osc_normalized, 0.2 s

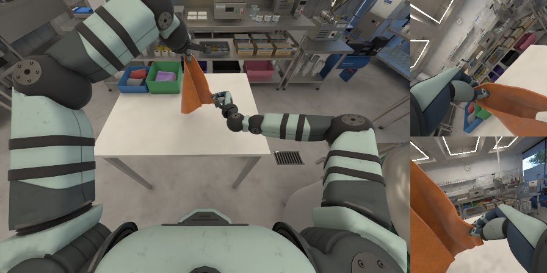R 635 -44 985, 61 69 -39, 79 -58 22, 0, tips 12 33 106, 18 42 106, 2 42 106, -11 38 103. L 665 63 1143, 33 -1 -95, -95 -1 -33, 0, tips 18 -34 106, 13 -46 106, 3 -41 105, -11 -38 102. Base. Head 0 56. Camera 127 -1 1410, 56 0 -83, 0 -100 0

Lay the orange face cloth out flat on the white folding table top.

[0.050, -0.048, 0.050, -0.161, -0.047, 0.082, 1.00, 0.000, 0.000, 0.000, 0.000, 0.000, 0.000, 0.000, 0.000, 0.000, 0.000, 0.000, 0.000, 0.034, 0.037, -0.025, -0.009, -0.046, -0.081, 0.99, 0.000, 0.000, 0.000, 0.000, 0.000, 0.000, 0.000, 0.000, 0.000, 0.000, 0.000, 0.000, 0.000, 0.000, 0.000, 0.000, 0.000]
